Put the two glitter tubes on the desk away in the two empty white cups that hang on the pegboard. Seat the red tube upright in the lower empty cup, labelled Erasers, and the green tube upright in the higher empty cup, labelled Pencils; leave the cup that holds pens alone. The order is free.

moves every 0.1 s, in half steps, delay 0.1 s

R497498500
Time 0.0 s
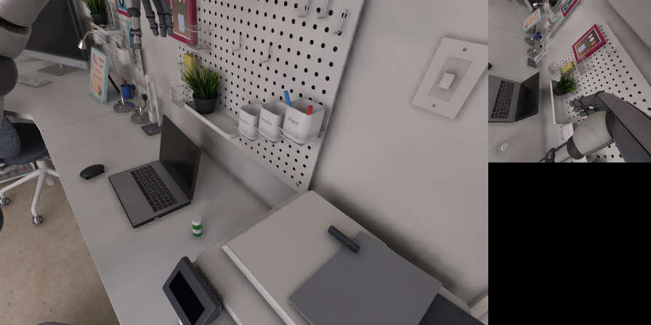C538 R458533373500600500509500600081t513490603i518589604m503590605r489590602e406540338

Rm500499500
Ri498500500m500484499r500491501
Ri496500500m500463488r500464495
Ri496500500m501453468r502446473
Ri497500500m502464463r502457456
Rm501484473r502480460
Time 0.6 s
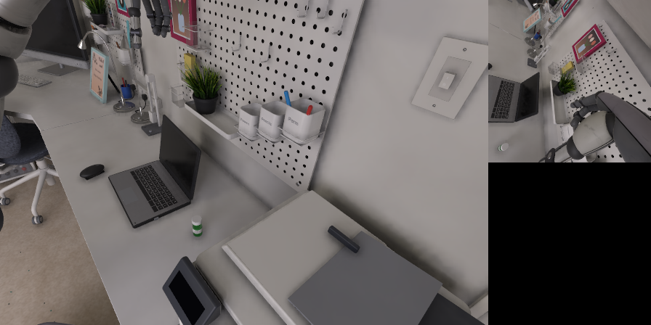C538 R458533373500600500509500600063t513490603i514589604m504541577r491537578e407540338

Rm501496488
Rm500499494
Rt500501500m500500496r500500498
R500504497502500497500t500509501i500492501m500500497r500500499
R505514493506502492500t500507502i500493502r500500499
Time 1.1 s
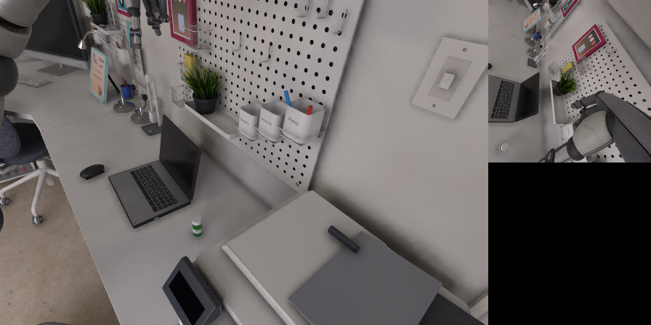C538 R458533373500600500509500600057t513492604i513587605m505537563r491534556e406540338

R510530485510502483500t500520503i500481503m500500498r500500498
R515546479516504474500t500505500i500495500m501500500r500500499
R521560471520506465500t500514501i500486501m500500499r500500499
R526572464524506460500t501523498i501477498m500500497r500500498
R531584461524508456500t500498499i500501499m500500501r500500501e418502532
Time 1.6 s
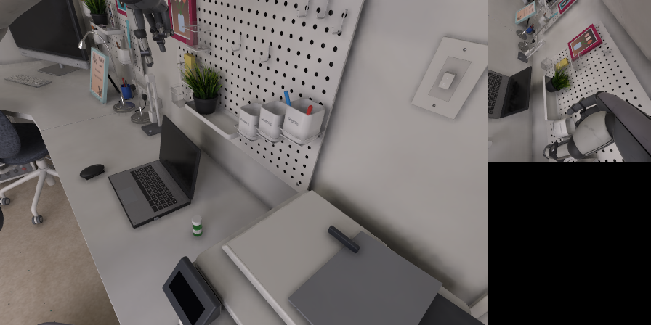C538 R463542370517598511510487599026t513512606i513565607m505537561r491534554e391537341

R532590459524508456500t500507498i500494498m500500499r500500499e437512543
R532596459525508454500t499485499i499516499m500500502r500500502e451516544
R532598459525508454500t500488499i500512499e462512529
R531606456524508453500e477508518
R533614454524508453500i500505500e498510523
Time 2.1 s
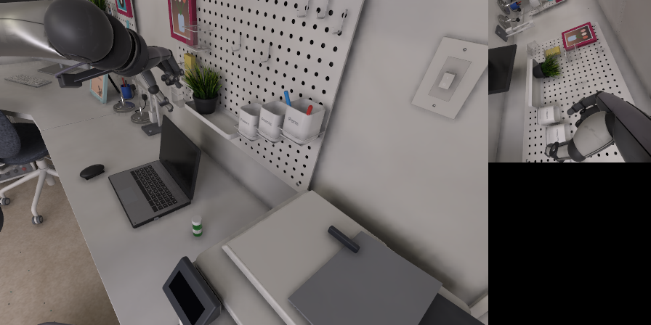C538 R470560362546585527507467594041t513503605i513576605m505537562r491534556e381539348

R533624454522508452500t500498500e519508518
R534632453519508452500e541506507
R530640455515508454500e563502494
R527646455510508458500e585506487
R521648461504506464500e603512487
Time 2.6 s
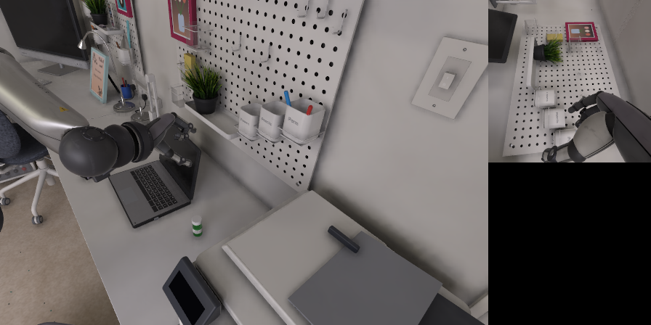C538 R478585354570563534499453588044t513501605i513577606m505537562r491534556e389540349

R513650468494504471500
R504650473485504480500
R494652481474502489500
R489650487468502497500
R487650491462502502500
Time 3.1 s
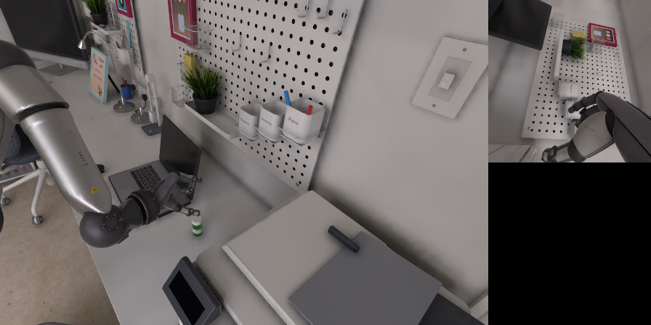C538 R480615349579556527495462592044t513501605i513577606m505537562r491534556e409546349

R490650493462502505500
R495652497462504505500
R503652500468504504500
R510652503470504503500
R517644504476504503500
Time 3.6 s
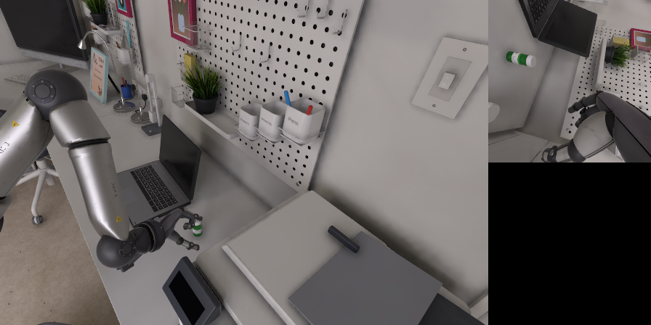C538 R480645348577562511498485599044t513501605i513577606m505537562r491534556e423560355

R523632506480504500500
R521608508486504500500e557568489
R520582507491504499500
R514554505
hold
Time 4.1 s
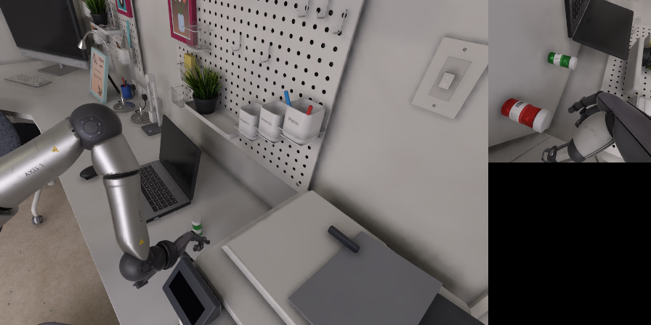C538 R484666349578563503500494600044t513501605i513577606m505537562r491534556e434573353

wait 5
R497498500
R497496500
hold
R497496500
hold
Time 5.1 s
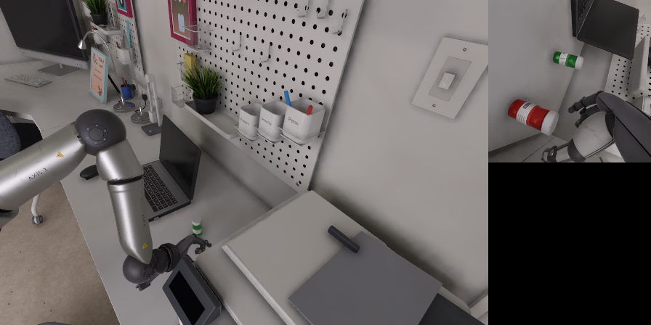C538 R484667349578563503500495600044t513501605i513577606m505537562r491534556e434574353

hold
R499516502t500504500i500496500
R499530502t500511500i500489500
R499530502t500511500
R499520502t500510500i500490500
Rt500508500i500488500
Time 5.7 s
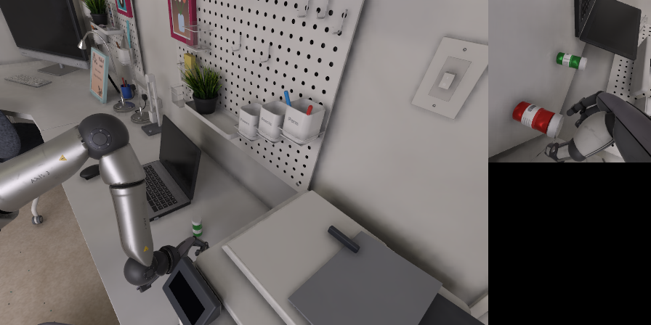C538 R485671349578563503500494600029t513510605i513567606m505537562r491534556e436577352

Rt500509500i500495500
Rt500508500i500494500
Rt500502500i500494499
Rt500505498i501487497m500500498r500500498
Rt501511497i502483495m500500497
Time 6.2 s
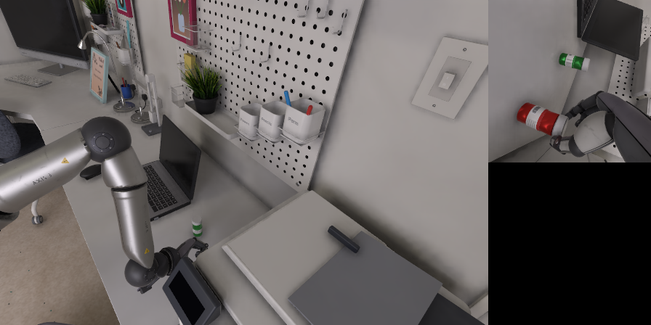C538 R484672349578563503500494600018t512517605i512559606m505537562r491534556e437577352

Rr500500497
R499496502t501516497m500500497
R506486509i502486497r500500498
R513474519m500500497r500500498
R523452536
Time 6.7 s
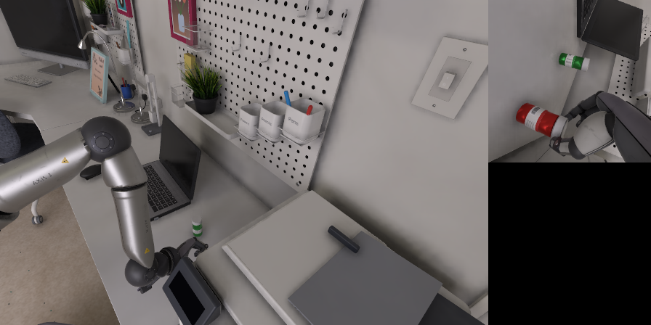C538 R485671350578563503500494600018t512517605i512557605m505537558r491534552e436576353

R531432549m500500497r500500498
R535410562500500497500t501514497r500500498
R537394568
R535382572500500497500t501512497i502488496m500501498r500501498e427424512
R530376571t501512498i502488497
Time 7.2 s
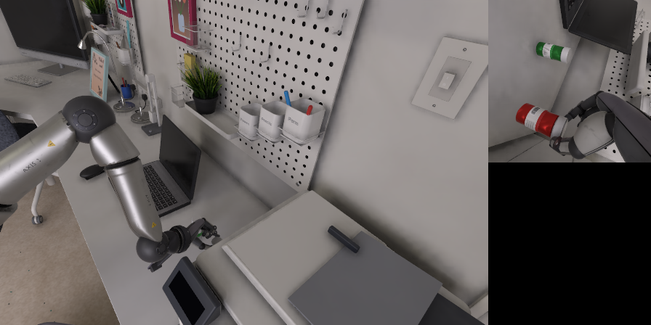C538 R491657360578563503500495600018t512517605i512557606m505537554r491534549e425564357

R526372567500500497500
R521368564t501515497i502487496r500501499
R515366562501498496500i502486496
R511364560r500501499
R507364559t501516497r500501499
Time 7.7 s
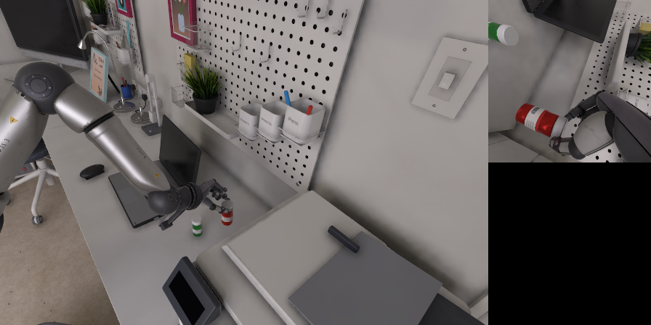C538 R496632373579561504499495600018t512516605i513556605m505538553r491535547e410551356

R504362557500500497500
R500362554500500497500t501515497
R499360553501500496500
R499360553e452474481
R500362554501500496500e456488500
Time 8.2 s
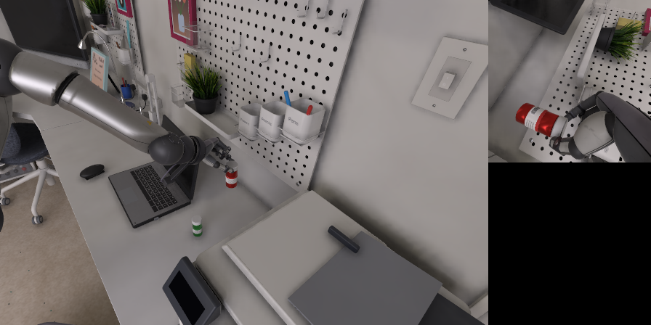C538 R497606385580560504499495600018t513516605i513556605m505538553r491536547e399543351

R503364558e463498513
R503368564500498497500e476506523
R509374570
R516380578500498497500
R528394589501500496500
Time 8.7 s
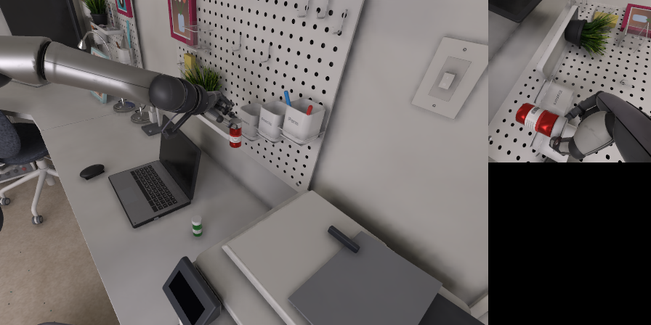C538 R499580397581559505497495600018t513516605i513556605m505538553r491536547e395544355

R539412597
R548444598
R552474592
R544496573
R533506553
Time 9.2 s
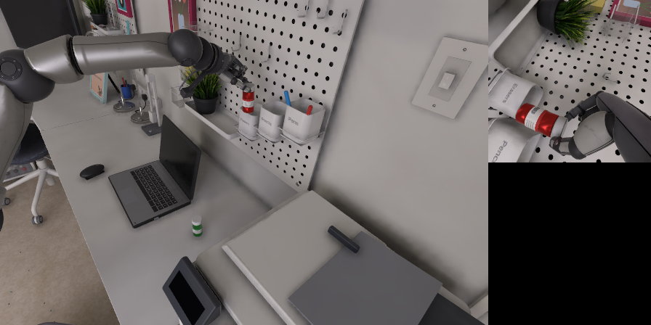C538 R508567415581558504498495600018t513516605i513556605m505538553r491536547e408555363

R518506530
R507502515
R501498506501498498500
hold
R498498499
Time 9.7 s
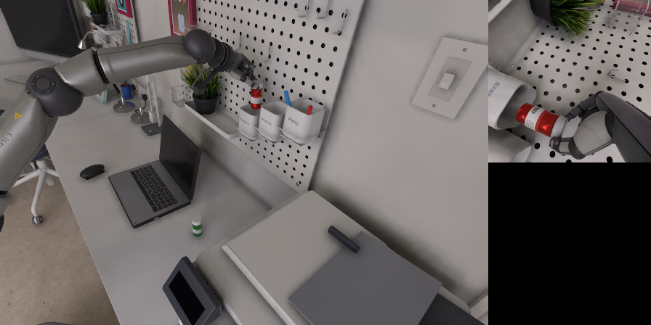C538 R511568420582557505497495600018t513516605i513556605m505538553r491536547e413559364

hold
hold
R500510500
R504524501500500503500
R510546503500500507500
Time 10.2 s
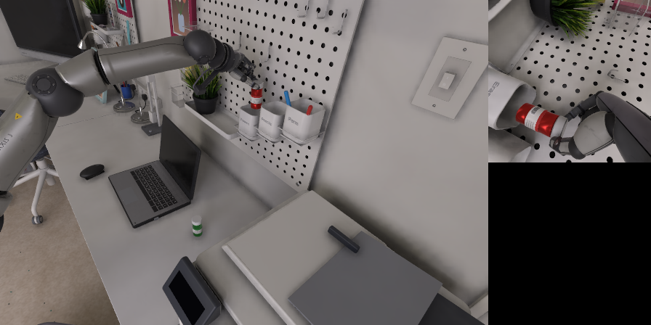C538 R511569420582557506497495600018t513516605i513556605m505538553r491536547e413560364

R514562505499500509500
R515572506499500509500
R514576505500500507500
R510570503
R506558502500500503500
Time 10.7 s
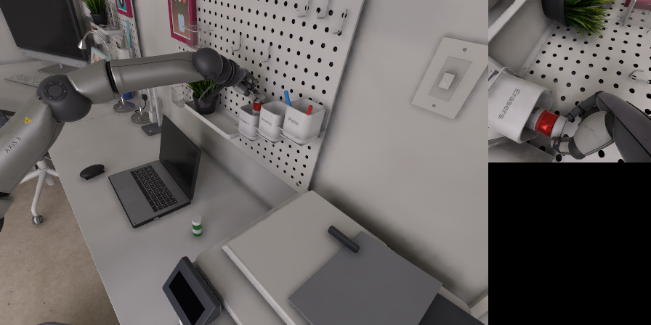C538 R514582421579562505497495600018t513516605i513556605m505538553r491536547e416564365

R503544500500500503500
R501532498
hold
R498508499
hold
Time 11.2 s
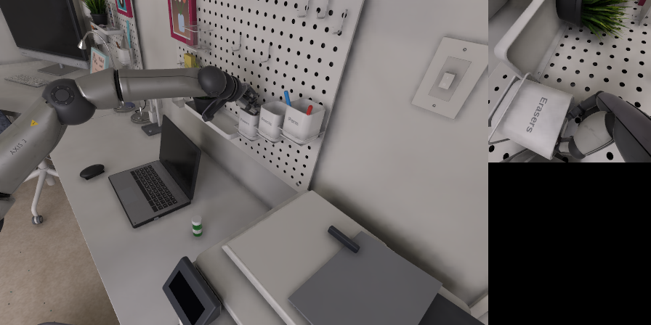C538 R516590422578563505497495600018t513516605i513556605m505538553r491536547e416565366

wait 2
R497498498
hold
Rt501507499i501493499
Rt500499500i500499500
Rt500498500i500501500
